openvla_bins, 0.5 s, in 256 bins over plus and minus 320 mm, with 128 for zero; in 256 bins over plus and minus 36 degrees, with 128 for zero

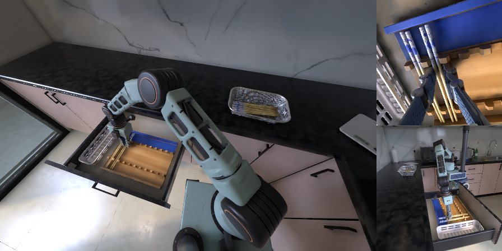R -377 110 765, -17 65 74, 95 32 -6, 18. Base. Camera 1349, 0 -58 -81

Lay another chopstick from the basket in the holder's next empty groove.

144 106 102 129 118 111 58 128 128 128
